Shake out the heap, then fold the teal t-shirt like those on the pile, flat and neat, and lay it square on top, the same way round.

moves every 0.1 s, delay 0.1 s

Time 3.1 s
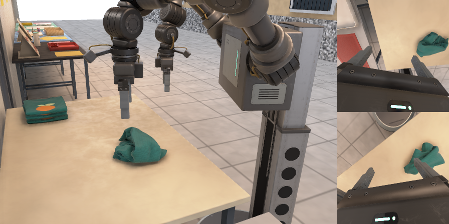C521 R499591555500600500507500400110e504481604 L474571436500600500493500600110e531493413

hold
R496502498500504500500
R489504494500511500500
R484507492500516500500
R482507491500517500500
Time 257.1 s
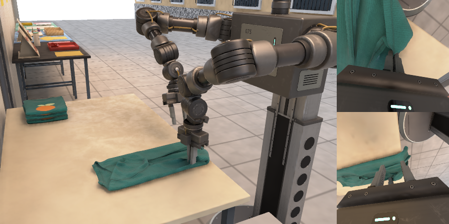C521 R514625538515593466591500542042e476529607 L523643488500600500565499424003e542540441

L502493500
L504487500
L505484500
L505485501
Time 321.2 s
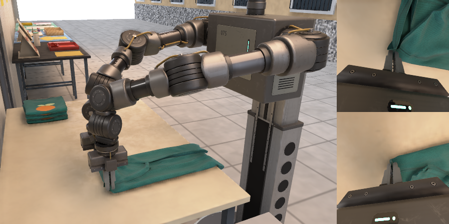C521 R441643482500600500591500542004e467546531 L456643449500600500591500542004e512549441

R500500500
R502497501500500501500 L502497501499500501500
R504491503499500503500 L505491502498500503500
R506485503498500504500 L507486503498500504500
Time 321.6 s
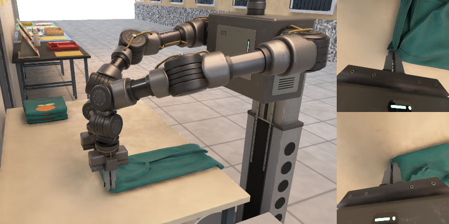C521 R442642482499600499591502542004e466545533 L457642449499600499591502542004e513548438

R508483503498500504500 L508483504499500505500
R509482504498500506500e491481517 L510482505498500506500
R511481506497500508500 L512481505497500507500
R513480506496500509500 L513480506496500509500
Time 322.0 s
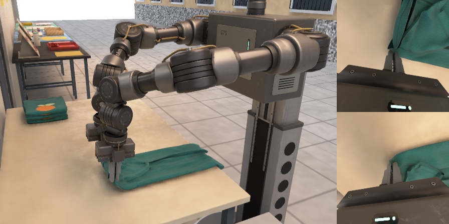C521 R445635484490599496590511542004e461537540 L461635451490599495590511541004e517542428

R514479506495500510500 L514479506496500510500
R514480506495500510500 L514480507496500510500e508484483
R514484506495500509500 L514483506496500509500
R514487506496500508500 L514488506496500508500
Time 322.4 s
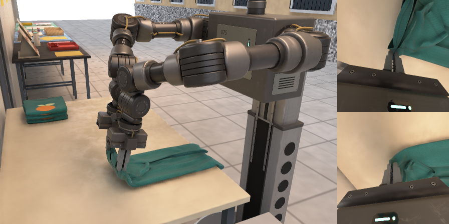C521 R451627486477597489588526541004e458531547 L466627453477597490588526540004e521536420

R513488507497500508500e500488503 L513489506496500508500
R513488507497500508500e502487499 L513488506496500508500
R514488506497500508500 L514487506496500508500e501486500
R512490504497500506500 L511490505497500506500e499486503
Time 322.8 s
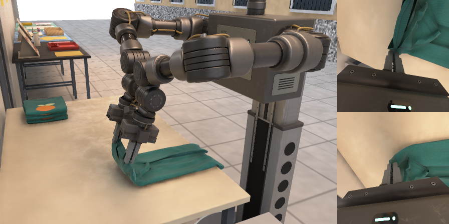C521 R457622489466593484584537539004e458526547 L472622456465593484584538539004e522533419

L506495503e498492504
R501499501499500501500
R499501500 L500501500500500500500
hold
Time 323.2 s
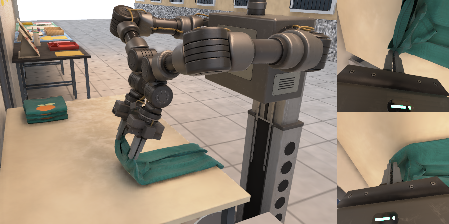C521 R458621490464591482583540538004e458525547 L473621457463592483583540538004e522530419

hold
hold
hold
B499500500
